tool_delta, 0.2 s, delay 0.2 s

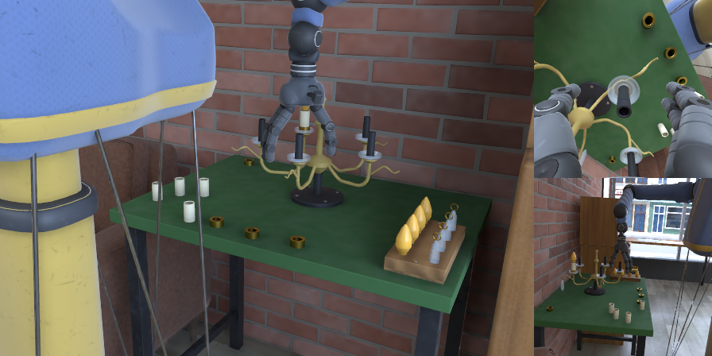R 86 341 1250, 0 100 0, -94 0 -34, 143, tips 0 -84 177, 15 82 179, -15 82 179. Base. Camera 520, 1 32 95, 100 -2 0

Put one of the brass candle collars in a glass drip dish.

R501500435500500500473t500512499i500482499m500484499 B500500500
